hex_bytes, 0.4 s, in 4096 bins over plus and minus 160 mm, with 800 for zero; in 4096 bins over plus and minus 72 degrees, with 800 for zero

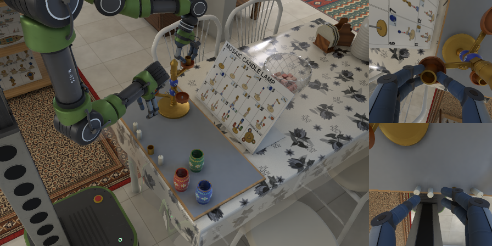R -118 976 1002, 0 100 0, 66 0 -75, 37, tips 0 -27 145, 12 27 146, -12 26 147. L 43 893 1246, 14 98 10, -76 18 -62, 18, tips 0 18 145, 12 -19 146, -12 -17 146. Base. Camera 1892, 2 72 69, 100 -3 0

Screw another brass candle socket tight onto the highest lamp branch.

8007FC800800800800B658008008008008008008008008007E37F680380A8F0D5AF92800800800800800800800800800800800800
